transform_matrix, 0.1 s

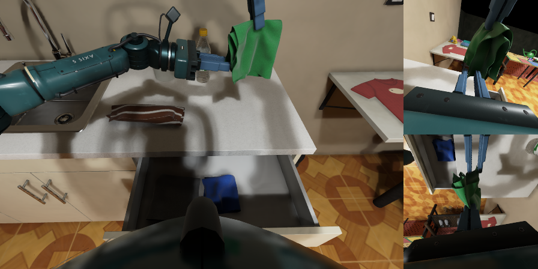R 539 -112 1264, 9 -31 -95, 96 27 0, 3. L 554 -55 1164, 7 -98 -17, -100 -8 1, 17. Base. Head 0 48. Camera 108 0 1399, 67 0 -74, 0 -100 0
right matrix: -0.256 0.962 0.089 0.539 0.913 0.271 -0.306 -0.112 -0.318 0.003 -0.948 1.264; gripper: 0.003
left matrix: 0.021 -0.997 0.073 0.554 -0.173 -0.076 -0.982 -0.055 0.985 0.008 -0.174 1.164; gripper: 0.017
base: 0.000 0.000 0.000
head: 0.002 0.838

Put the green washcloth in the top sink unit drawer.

right matrix: -0.255 0.963 0.089 0.539 0.913 0.270 -0.306 -0.112 -0.318 0.003 -0.948 1.264; gripper: 0.004
left matrix: 0.020 -0.997 0.076 0.554 -0.173 -0.078 -0.982 -0.057 0.985 0.007 -0.174 1.164
head: 0.002 0.836
